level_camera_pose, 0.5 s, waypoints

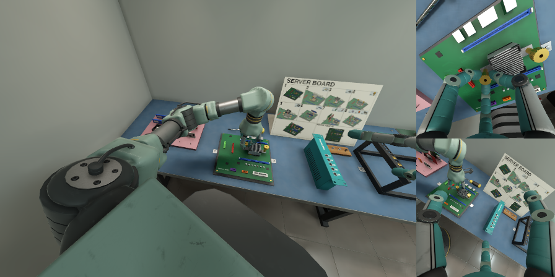R 367 203 181, -6 60 80, 99 11 -1, 142, tips 0 -82 147, 71 41 147, -71 41 147. L 177 509 420, 0 100 -1, 98 0 -18, 15, tips 0 15 146, 13 -8 146, -14 -7 146. Base. Head 38 48. Camera 575, 0 75 66, 100 0 0
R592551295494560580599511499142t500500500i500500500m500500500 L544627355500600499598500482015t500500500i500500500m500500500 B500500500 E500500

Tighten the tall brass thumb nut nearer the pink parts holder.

L544627355500600499598500482025t500505500i504498500m495498500
